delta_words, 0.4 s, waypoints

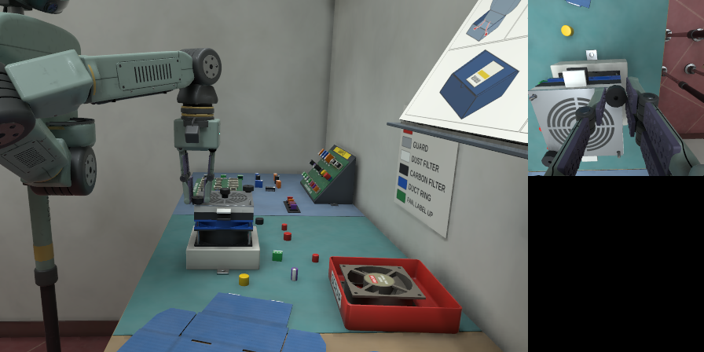R -126 208 800, 0 100 0, -100 0 -2, 23. Base. Camera 366, 1 21 98, 100 -3 0

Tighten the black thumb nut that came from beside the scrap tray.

R up 1 away 1 cw 22 close 23 B500500500
